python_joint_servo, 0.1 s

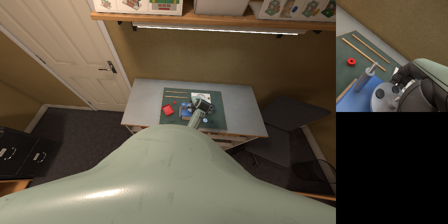R joints 27 7 101 15 -73 -24, 579 -182 109, 1 0 -100, 100 -5 1, 82, tips 19 6 149, 31 106 150, 8 107 150, -13 49 76. Torso joints 833. Camera 95 3 915, 47 2 -88, 4 -100 0
arm.servo_j([0.479, 0.115, 1.768, 0.263, -1.281, -0.424])
arm.gripper.move(0.082)
arm.move_thumb(0.019, 0.006, 0.149)
arm.move_index(0.031, 0.106, 0.150)
arm.move_middle(0.008, 0.107, 0.150)
arm.move_ring(-0.013, 0.049, 0.076)
torso.move(0.833)

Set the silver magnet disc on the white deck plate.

arm.servo_j([0.479, 0.118, 1.788, 0.262, -1.302, -0.418])
arm.gripper.move(0.067)
arm.move_thumb(0.020, 0.035, 0.148)
arm.move_index(0.030, 0.091, 0.150)
arm.move_middle(0.008, 0.092, 0.148)
arm.move_ring(-0.013, 0.049, 0.073)
